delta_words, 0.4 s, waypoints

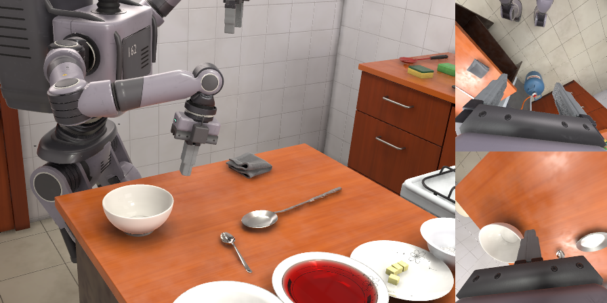R -65 542 1124, -19 98 -10, 94 21 27, 0. L 34 328 1680, 0 100 0, 22 0 97, 94. Camera 650, 2 40 92, 100 -5 0

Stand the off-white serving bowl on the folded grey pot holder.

R left 5 up 9 near 77 cw 8 tipleft 5 open 50 L right 0
